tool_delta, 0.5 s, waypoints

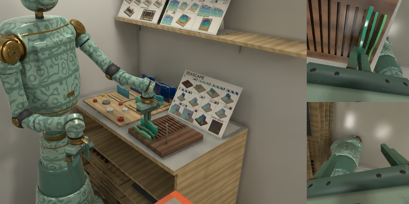R -328 785 1040, 0 100 0, -36 0 -93, 110. L -29 734 1347, 1 100 0, -79 0 -61, 5. Base. Camera 1707, 0 41 91, 100 -1 0

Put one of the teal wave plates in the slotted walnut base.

R500500500 L500500510500504500495 B500500500
